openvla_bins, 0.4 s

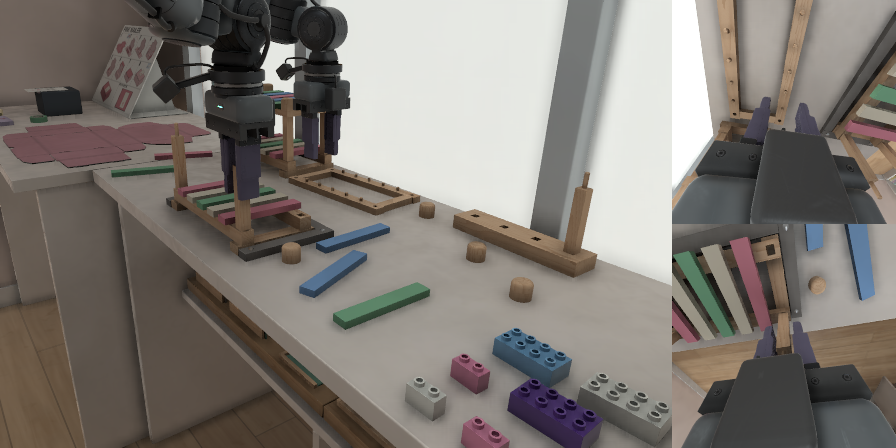R -126 -50 706, -2 93 37, 61 30 -73, 26. L -27 -137 969, -2 93 36, -74 23 -63, 38. Base. Camera 308, 2 -93 -36

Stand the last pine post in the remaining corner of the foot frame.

128 115 123 128 128 128 71 128 128 128 128 128 128 104 128 128 128
